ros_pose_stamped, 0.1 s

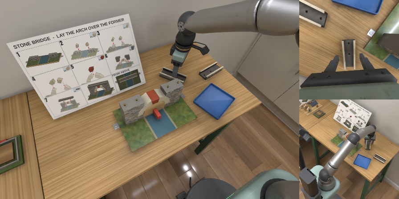R 649 0 66, 0 0 -100, -59 80 0, 66. Camera 247 386 598, 48 -29 -82, -48 -88 3
pose: {position: {x: 0.6492, y: 0.0002, z: 0.0658}, orientation: {x: -0.313, y: 0.950, z: -0.001, w: 0.002}}
gripper: {position: 0.0658}

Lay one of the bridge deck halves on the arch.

pose: {position: {x: 0.6491, y: -0.0003, z: 0.0521}, orientation: {x: -0.294, y: 0.956, z: 0.000, w: 0.001}}
